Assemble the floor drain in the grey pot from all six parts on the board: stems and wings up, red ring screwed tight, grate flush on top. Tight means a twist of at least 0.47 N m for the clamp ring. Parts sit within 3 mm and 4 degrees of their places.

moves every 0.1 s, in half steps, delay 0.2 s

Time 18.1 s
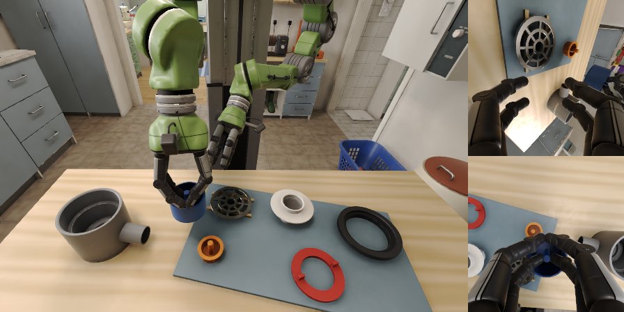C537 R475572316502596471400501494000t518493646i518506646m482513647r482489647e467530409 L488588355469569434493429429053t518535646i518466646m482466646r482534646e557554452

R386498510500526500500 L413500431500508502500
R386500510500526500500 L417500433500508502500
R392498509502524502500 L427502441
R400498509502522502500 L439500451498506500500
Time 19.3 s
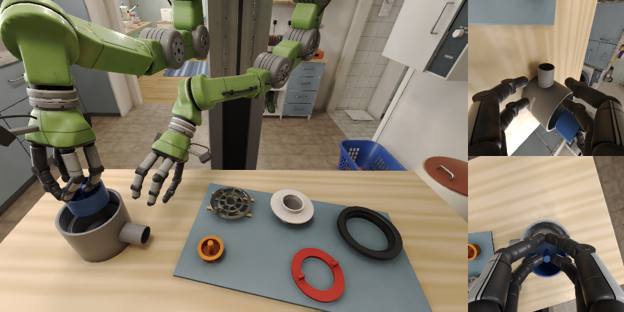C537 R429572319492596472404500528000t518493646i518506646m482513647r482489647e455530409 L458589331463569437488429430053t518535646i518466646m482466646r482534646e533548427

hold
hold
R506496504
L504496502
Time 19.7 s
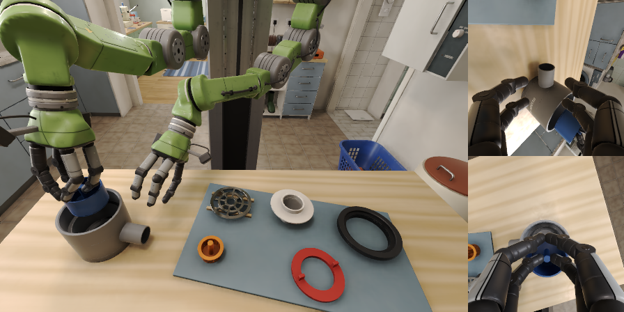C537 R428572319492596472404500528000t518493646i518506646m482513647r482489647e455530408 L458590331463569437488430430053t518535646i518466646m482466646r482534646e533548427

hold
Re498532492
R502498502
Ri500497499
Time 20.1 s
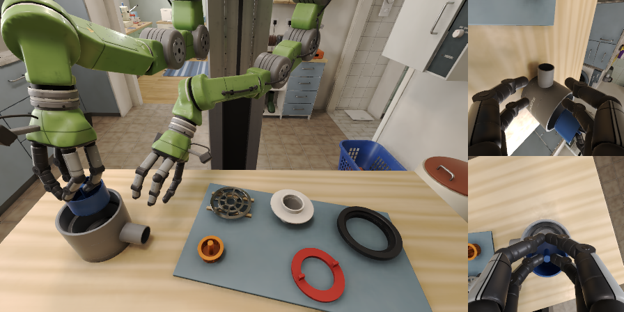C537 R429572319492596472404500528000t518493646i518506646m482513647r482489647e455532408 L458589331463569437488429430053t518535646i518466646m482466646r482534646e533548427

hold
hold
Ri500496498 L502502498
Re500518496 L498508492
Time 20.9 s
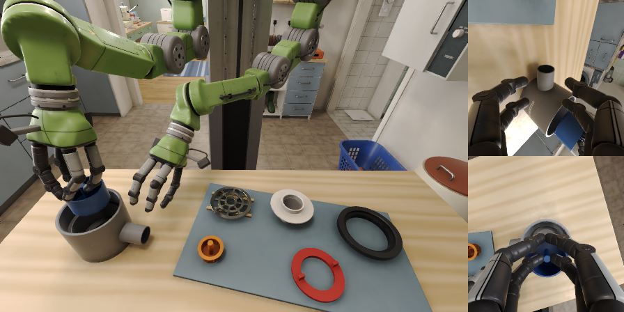C537 R429572319492596472404500528000t518493646i518506646m482513647r482489647e455534408 L456593327463569437488430430053t518535646i518466646m482466646r482534646e531547424

L480540464
L482534470t500498500i500503500m500503500r500497500
L488524480t500492500i500508500m500508500r500492500
L494512490t500488500i500512500m500512500r500488500
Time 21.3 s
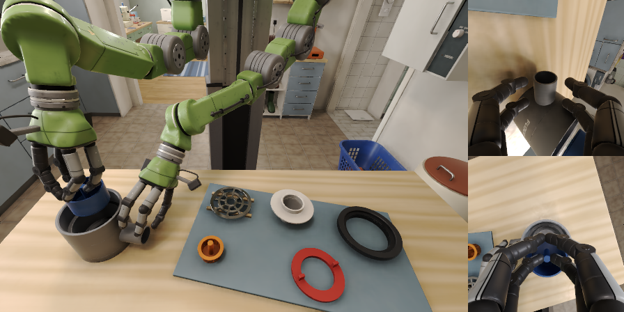C537 R429572319492596472404500528000t518493646i518506646m482513647r482489647e455534408 L451602319464569437488430430052t518534646i518466646m482466646r482534646e524543415

Lt500488500i500512500m500512500r500488500
Lt500488500i500512500m500504500r500488500
Ri500497499 Lt500489496i500517494m500517494r500484494
Lt500477490i500534484m500535484r500467484
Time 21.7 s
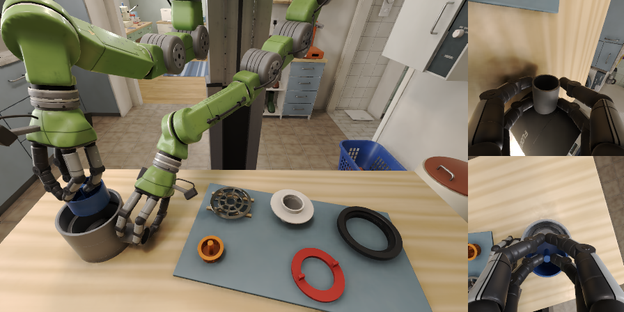C537 R429572319492596472404500528000t518493646i518506646m482513647r482489647e455533408 L450604317463569437488429430035t518525648i518474648m482473647r482525648e523542413

Lt500468482i500547471m500547472r500456473
Ri500496498 Li500545473m500545474
R502498502 Lt500470484m500545475r500457475
R502500500 Lr500457476
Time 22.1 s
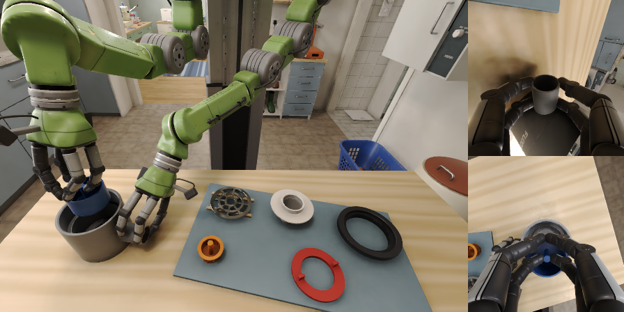C537 R429572319492596472404500528000t518493646i518506646m482513647r482489647e455533408 L450604317463568437488430430031t519522646i518475646m482475646r482523646e523542413

R500504496
R500508492
R500516492
R502530496
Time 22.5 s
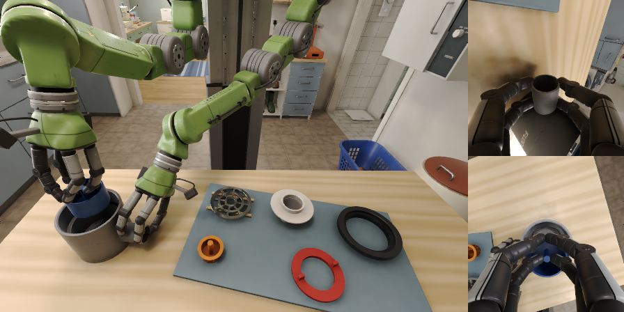C537 R429573317492596472404500528000t518493646i518506646m482513647r482489647e454534407 L450604317463568437488430430031t519522646i518475646m482475646r482523646e523542413

R502542500 L502498502
R502550502
R502554502i500497499
R500556502
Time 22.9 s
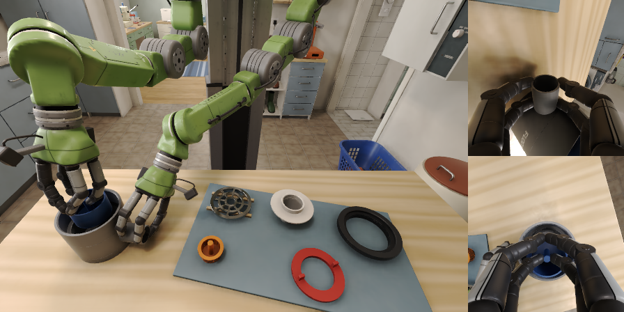C537 R429582316492596472404500528000t518493646i518506646m482513647r482489647e455537407 L450604317463568437488430430031t519523646i518476646m482475646r482523646e523542413

R502554502
R502554502i500496498
R502544502498500500500
R500528504
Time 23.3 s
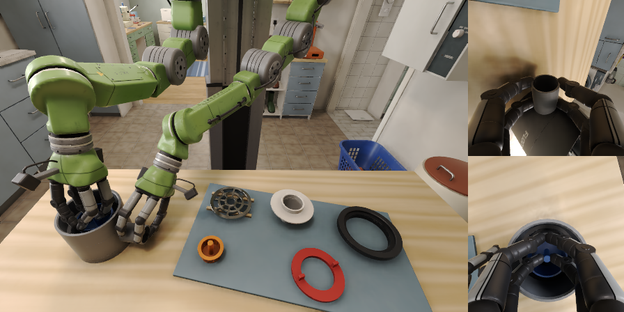C537 R429594316492596472404500528000t518493646i518506646m482513647r482489647e455542408 L450604317463568437488430430031t519523646i518476646m482475646r482523646e523542413

R502514504
R502506502
R502504502t500501499i500498499m500493497r500506497
R502502504t500498500i500502500m500496498r500502498
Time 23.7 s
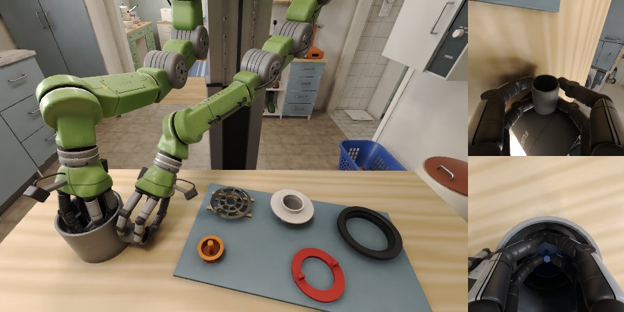C537 R429598316492596471404500528000t518493646i518506646m482513647r482489647e455544408 L450604317463568437488430430031t519522646i518475646m482475646r482523646e523542413

Rt500494500i500507500m500500499r500497499
Rt500493501i500509501m500502500r500496500
Rr500496500
Rr500496500
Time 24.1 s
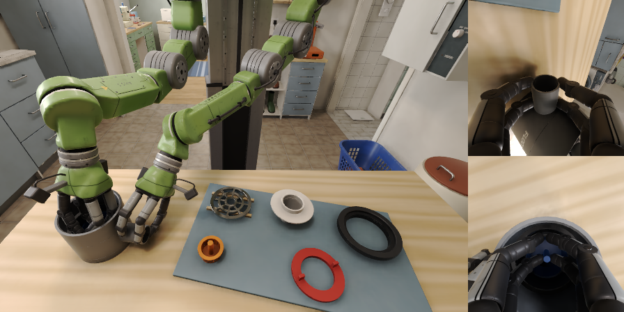C537 R428598316492596472404501528007t518487646i518511646m482513647r482488646e455544408 L450604317463569437488430430031t519522646i518475646m482475646r482523646e523542413

Rm500502499r500495500
Rt500498500m500503499
Rr500494500
Ri500503500m500504500r500493501
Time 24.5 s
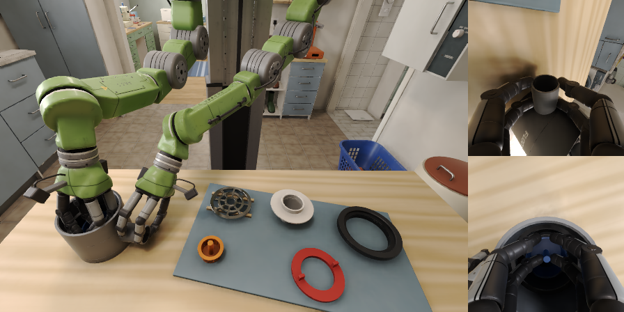C537 R428599316492596472404500528011t518486646i518513646m482513646r482488646e455544408 L450604317463569438488430430031t519522646i518475646m482475646r482523646e523542413

Rt500497500m500505500
R504498504t500497501r500492501
R504496504t500496501i500504501m500506500r500492501
R504490504i500505501r500491500
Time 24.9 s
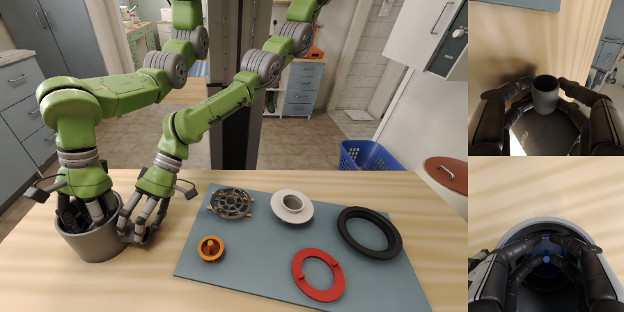C537 R428598316492596472404500528010t518487646i518513646m482513646r482488646e455544408 L450604317463569438488430430031t519522646i518475646m482475646r482523646e523542413

R504482504t500496501r500491501 Lt499471486i501545473m501544476
R504464502i500505501m500508501r500490501
R502442502i500506502
R502424502m500508501r500489501 Lt500485494i500526490m500525491r500476491
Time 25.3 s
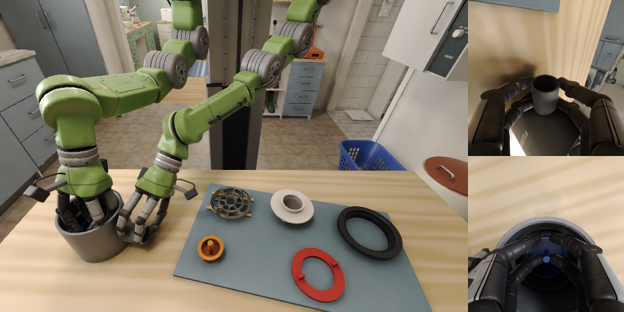C537 R428597317492596472404501528013t518484647i518513646m482513646r482488646e455544409 L450603317462568437489429430031t518522646i518476646m482475645r482524646e523542414

R502424504t500501500i500501500m500500499r500499500 Lt501500500i500500501m500500501r500499500
R502436502t500502499i500498499m500496499r500505499 Lt500501500i500499500m500499500r500501500
R500458500i500497499m500496500r500506499 Lt500501500i500499500m500499500
R502482502r500505500 Lt500501500i500499500m500499500r500501500
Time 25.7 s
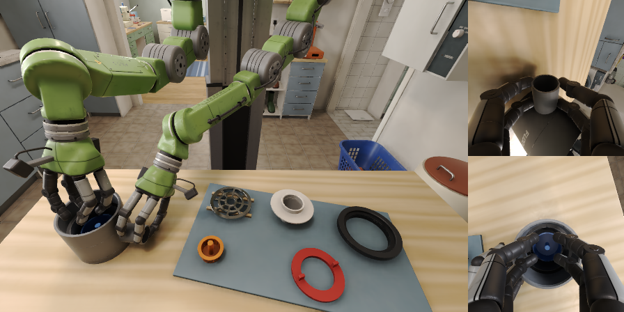C537 R429582317492595471404500528018t518484647i518517647m482518646r482480647e455538408 L450604317463568437488430430036t519525646i518473647m482473647r482525646e523542413

R502492502 Lt500502500i500499500m500498500r500502500
Rm500499500 Lt500508500i500492499m500492500r500509500
Lt500508500m500491500
Li500495499m500495500r500506500
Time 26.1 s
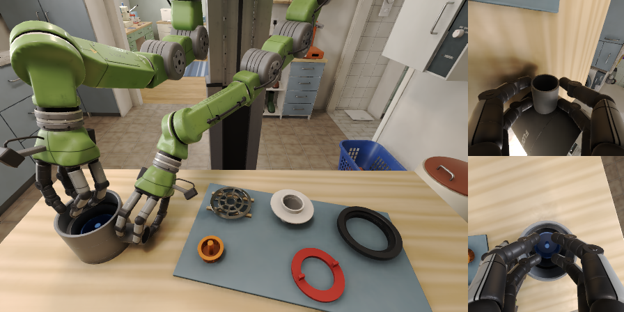C537 R429580316492596472404501528015t518485646i518515647m482515647r482485647e454537407 L450604317463569437488430430042t519528646i518470647m482470646r482528646e523542413

L504496504
L508490510
L514478522
L520464534
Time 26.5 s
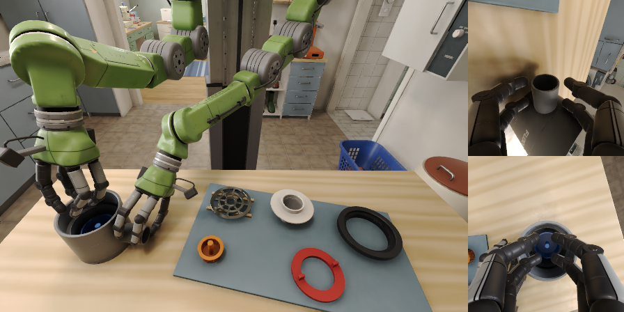C537 R429580316492596472404500528015t518485646i518515647m482515647r482485647e454537407 L451603318463569437488430430052t519534646i518466646m482465646r482534646e524543414

L525452546
L529448550
R506498504 L533450548
R520498504500496500500 L541462541500496500500
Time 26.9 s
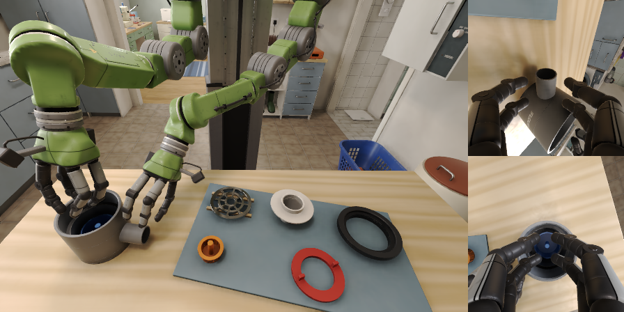C537 R429580316492596472404501528015t518485646i518515647m482515647r482485647e454537407 L455595326463568437488429430052t519534646i518465646m482465646r482534646e530547423

R542498507500490500500 L554478531502492500500
R568498511500484500500 L574490525504488498500
R594498513500480498500 L594494525504484498500
R610498515500476498500 L608496529504480498500
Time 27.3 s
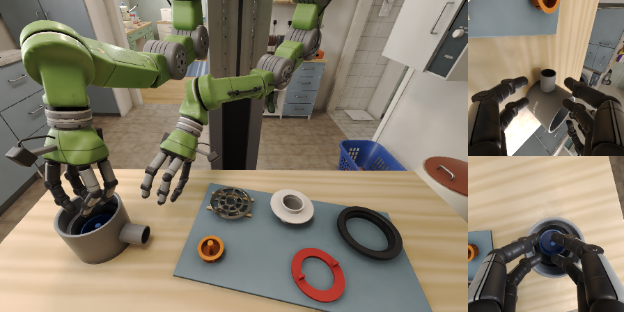C537 R436580317494596471402500522015t518485646i518515647m482515647r482485647e457538409 L466589333466569436491430429052t519534646i518465646m482465646r482534646e538550431

R616500518498474498500 L612498529504478498500
R616502518498474498500 L612500529502478498500
R614504517498474498500 L610500529502478498500
R614506517498474498500 L610500529502478498500
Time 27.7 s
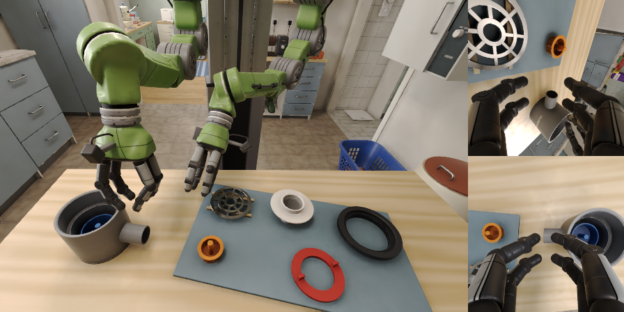C537 R460580320500595470400501504015t518485646i518515647m482515647r482485647e464540414 L489589339476571434501432427052t519534646i518466646m482465646r482534646e550554442

R614508517498474498500 L610500527502478498500
R616510518498474498500 L612500527500478498500
R616510518496474498500 L612500529500478498500
R614508517496474498500 L612500529498478498500
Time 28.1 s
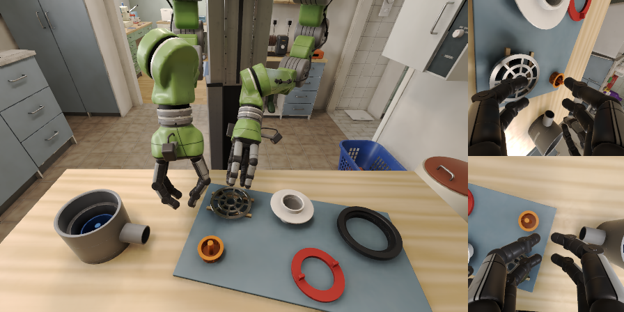C537 R484582324506595469401502485015t518485646i518515647m482515647r482485647e469542417 L512589344486572432512433427052t519534646i518465646m482465646r482534646e559555453

R614506517496474496500 L610500529498478498500
R614508519496474496500 L610500529498478498500
R612508519494474498500 L608500527498478498500
R612508517494474498500 L608502527496478500500
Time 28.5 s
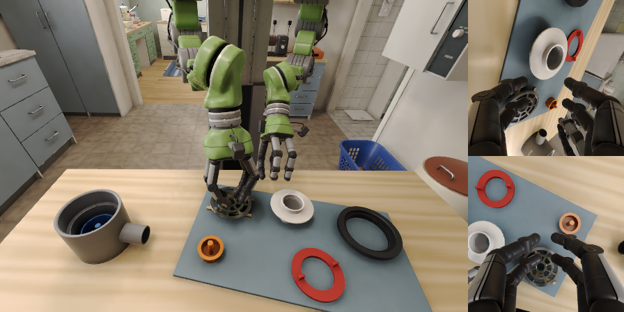C537 R508584327513594469406502467015t518485646i518515647m482515647r482485647e475543417 L535589350497571430522432430052t519534646i518466646m482465646r482534646e565555465

R612508517494474498500 L608502529496478500500
R606508517494476498500 L600500527496480498500
R594506517494478498500 L584500523496482498500
R570504513494484498500 L560500517496486498500
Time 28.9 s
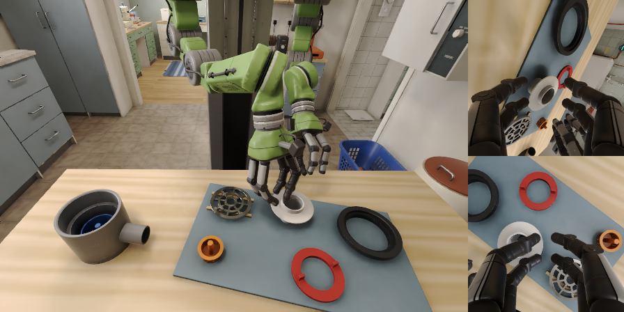C537 R532586330519593468413500450015t518485646i518515647m482515647r482485647e482544416 L557589356507570429532431435052t519534646i518466646m482465646r482534646e566554476

R544502507496490498500 L534500510
R520502504498494498500 L514500504
L504498502500498500500
hold
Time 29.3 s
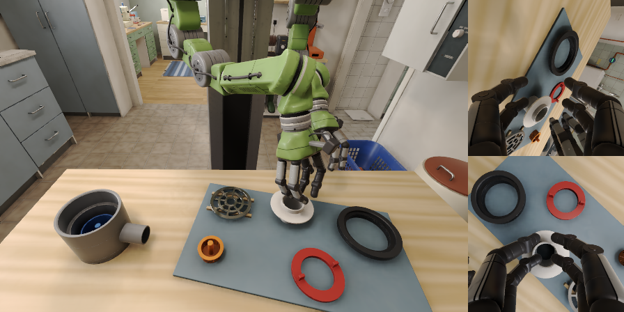C537 R543587332522592467418499443015t518485646i518515647m482515647r482485647e486544415 L566589358511568428535429438052t519534646i518466646m482465646r482534646e565554479

hold
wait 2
L498500502
R496498500 L496500500
R494500500 L496500500
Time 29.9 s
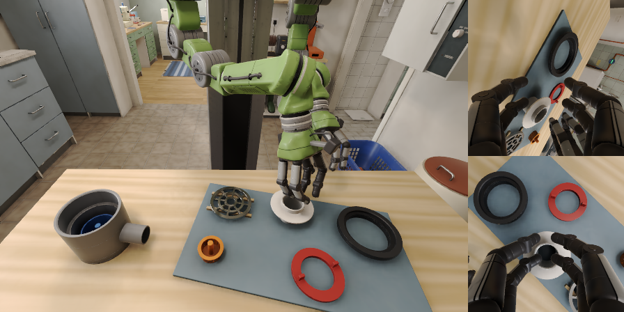C537 R543587332523592467418500443015t518485646i518515647m482515647r482485647e486544415 L566589358512569428536430439052t519534646i518466646m482465646r482534646e565554479

hold
hold
hold
hold
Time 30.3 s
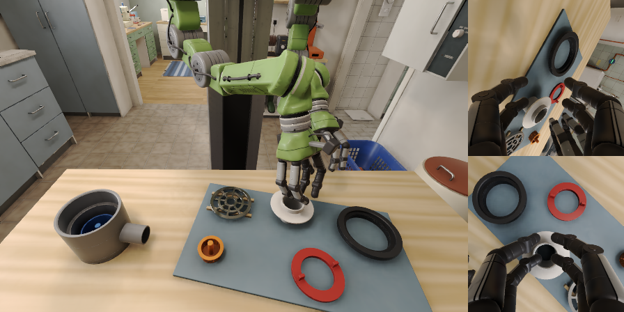C537 R542587332523592467418500443015t518485646i518515647m482515647r482485647e485544415 L565589358512569428536430439052t519534646i518466646m482465646r482534646e565554479

hold
R500504504
R500514504
R498530504
R498540502
R498536502
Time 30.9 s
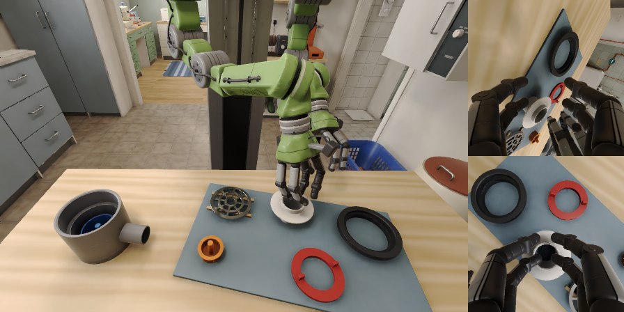C537 R542590332523592467418500443015t518485646i518515647m482515647r482485647e485546415 L565589358512569428536430439052t519534646i518466646m482465646r482534646e565554479

R500522502t500497501i500503500m500503500r500497500
R498510502t500491501i500509500m500509500r500491500
R498504502t500491500i500509500m500509500r500490499
Rm500510501r500490500
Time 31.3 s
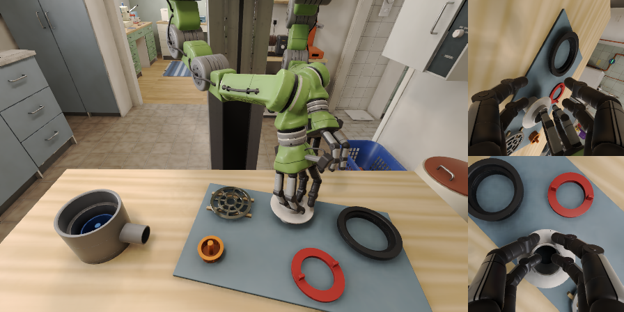C537 R542596332523592467418500443021t518481647i518518647m482516646r482484646e485547416 L565589358512569428536430439052t519534646i518466646m482465646r482534646e565554479

Rm500511502r500489501
Rm500512502r500489502
Rm500513502r500488502
Rm500515502r500486503
R498502502m500516502r500485503
R498492502m500518503r500484503
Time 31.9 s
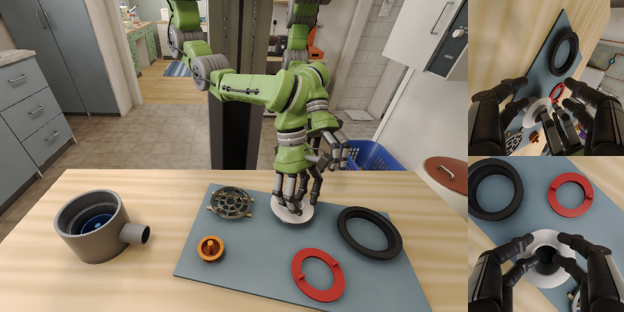C537 R542595332523592467418500443033t518475646i518525647m482518644r482482644e485547416 L565589358512569428536430439052t519534646i518466646m482465646r482534646e565554479

R498478502m500519503r500482503
R500450502m500520504r500481504
R500432502m500522504r500480504
R500438502m500523504r500478504
R498460502m500524504r500477504
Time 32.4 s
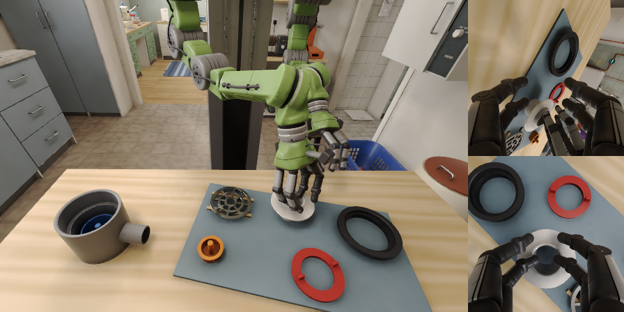C537 R542589332523592467418500443033t518475646i518525647m482518644r482482645e485545415 L565589357512569428536430439052t519534646i518466646m482465646r482534646e565554479

R498482502m500525504r500475504
Rm500527504r500474504
Rm500528504r500472504
Rm500529503r500471504
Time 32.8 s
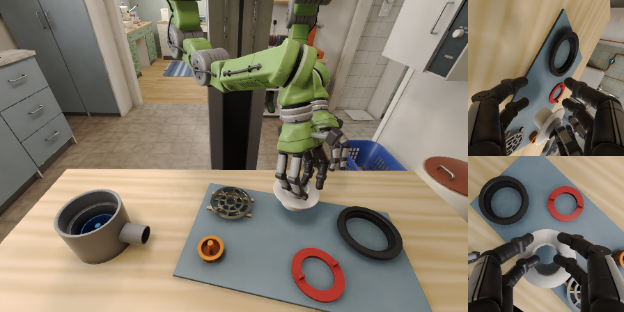C537 R542582332523592467418500443033t518475646i518525647m482519645r482482645e486543415 L565589358512569428536430439052t519534646i518466646m482465646r482534646e565554479

Rm500530503r500469504
R498496502m500532503r500468504
R490488500500502500500m500533503r500466503
R478476500500506500500m500534503r500465503
R454454497500510500500m500536503r500463503
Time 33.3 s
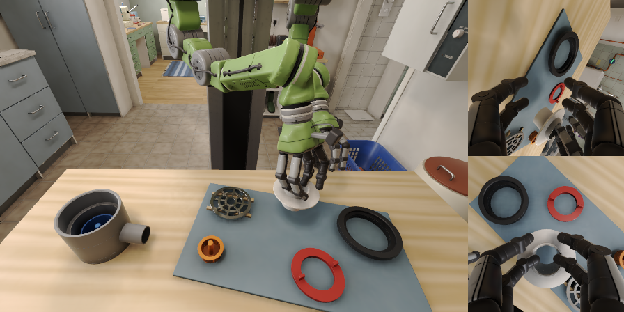C537 R542582332523592467418500443033t518475646i518525647m482519645r482482645e485543415 L565589358512569428536430439052t519534646i518466646m482465646r482534646e565554479

R428438495500516500500m500537503r500462503
R406442493500522500500m500538502r500460502
R392460493502524500500m500540502r500459502
R386480491502526500500m500541502r500458502
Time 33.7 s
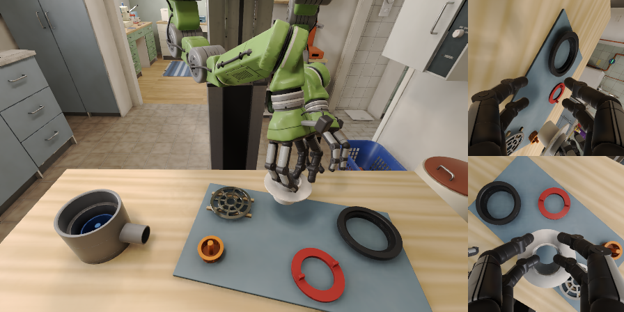C537 R531572331520591465413500451033t518475646i518525647m482519645r482482645e481540416 L565589358512569428536430439052t519534646i518466646m482465646r482534646e565554479

R384494488500526502500m500542502r500456502e468512512 Le500498498
R384500490500526502500m500544502r500455501
R384500490502528502500m500545501r500453501
R384498490502528500500m500546501
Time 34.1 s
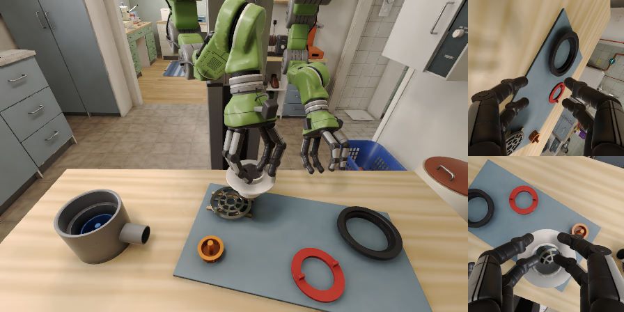C537 R508569328514591462406500467033t518475646i518525647m482519645r482482645e474542419 L565589358512568428536430439052t519534646i518466646m482465646r482534646e565554479

R384500492500528502500m500547500r500452500
R384500492500526502500m500548500r500451500
R384500492500526502500m500549500
R384500490500528500500
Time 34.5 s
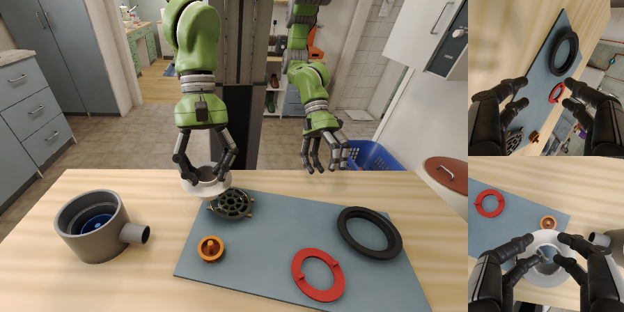C537 R484569326506592460401501486033t518475646i518525647m482519645r482482645e468542421 L565589358512569428536430439052t519534646i518466646m482465646r482534646e565554479

R386500491500528502500
R384500492500526502500
R386500493500526502500
R388498493500526502500
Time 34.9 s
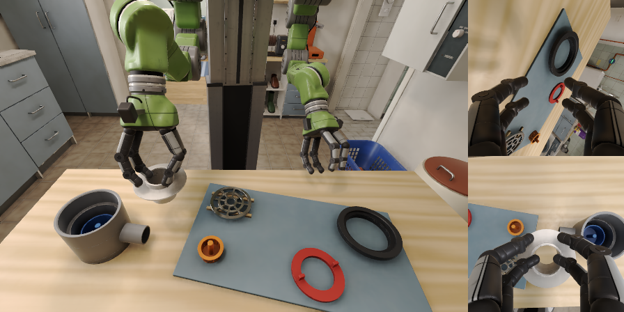C537 R459569324499592460400501505033t518475646i518525647m482519645r482482645e463542419 L565589358512569428536430439052t519534646i518466646m482465646r482534646e565554479

R394498493500526502500
R414498495500520502500
R438496497500514502500
R466498500500508500500
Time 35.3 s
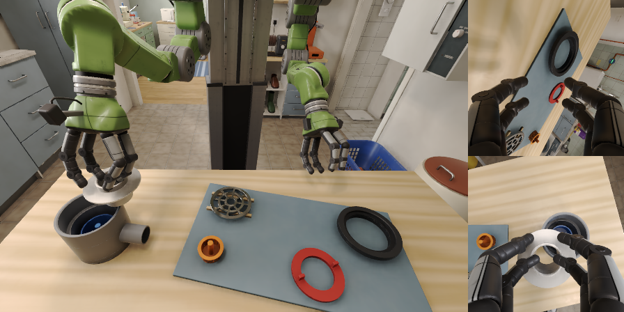C537 R436569322492592462403501523033t518475646i518525647m482519645r482482645e458541415 L565589358512569428536430439052t519534646i518466646m482465646r482534646e565554479

R486498502
R498498502500502502500
hold
hold
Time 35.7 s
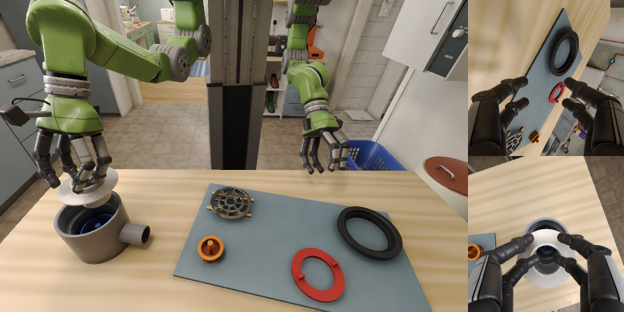C537 R429569322490592462404501528033t518475646i518525647m482519645r482482645e456541414 L565589358512569428536430439052t519534646i518466646m482465646r482534646e565554479

hold
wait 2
R502498504
R504496504
hold
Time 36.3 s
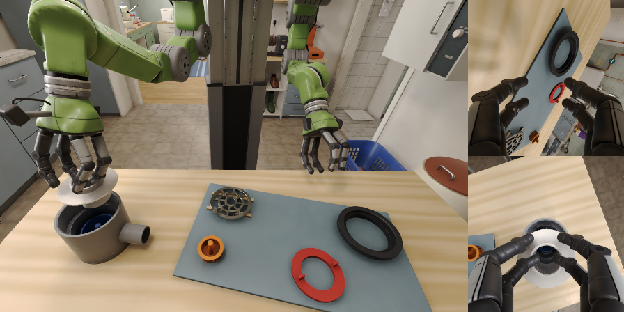C537 R429569321489592462404500528033t518475646i518525647m482519645r482482645e456541414 L565589358512569428536430439052t519534646i518466646m482465646r482534646e565554479

hold
hold
R498504500
R498512494
R496526484
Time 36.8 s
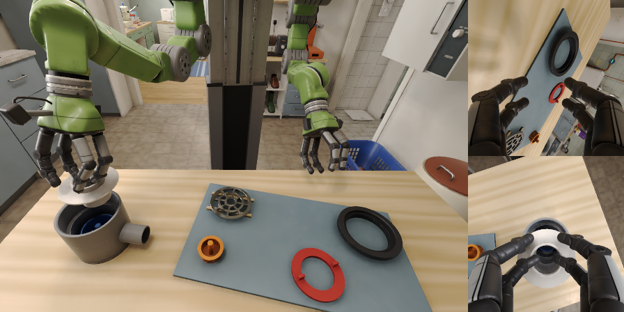C537 R430569322489592462404500528033t518475646i518525647m482519645r482482645e456541414 L565589358512569428536430439052t519534646i518466646m482465646r482534646e565554479

R494538476
R494544476
R494540482498500500500
R498536490
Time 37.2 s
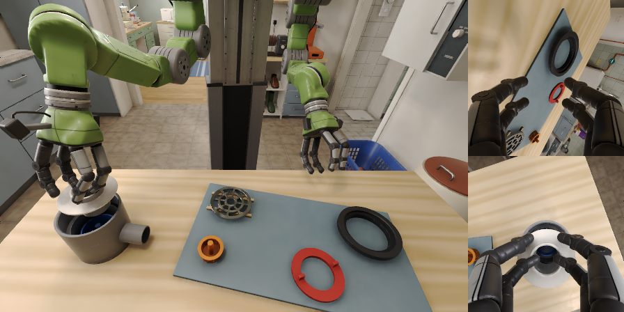C537 R429575317489592463404500528033t518475646i518525647m482519645r482482645e456543411 L565589358512569428536430439052t519534646i518466646m482465646r482534646e565554479

R500532498
R502530502
R500530504
R500530502
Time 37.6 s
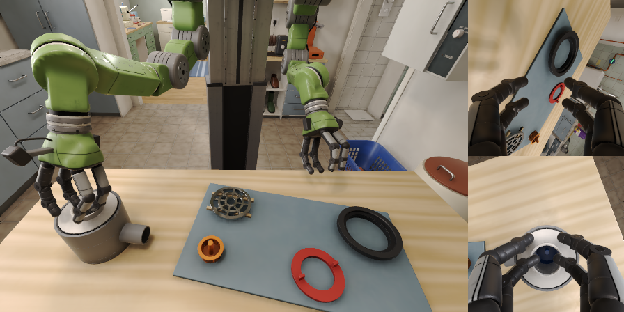C537 R428583315489592462404500528033t518475646i518525647m482519645r482482645e456546411 L565589358512569428536430439052t519534646i518466646m482465646r482534646e565554479

R500530502
R502520502
R502512502t500502500i500497500m500523504r500477504
R500504502t500508500i500495500m500504503r500495503
